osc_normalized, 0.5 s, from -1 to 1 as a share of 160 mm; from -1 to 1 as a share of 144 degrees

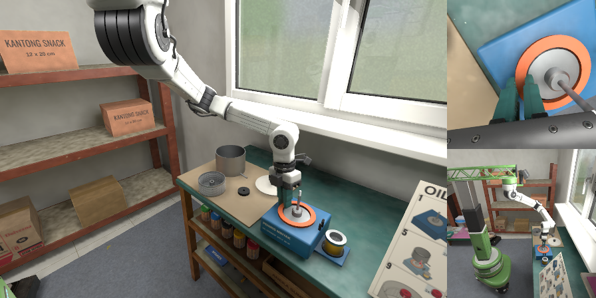R 645 -211 85, -4 -15 -99, -26 -95 15, 13. Base. Camera 91 -445 562, 66 61 -43, 67 -74 -2

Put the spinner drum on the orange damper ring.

[0.000, 0.000, 0.040, 0.000, 0.000, 0.000, 0.42, 0.000, 0.000, 0.000]
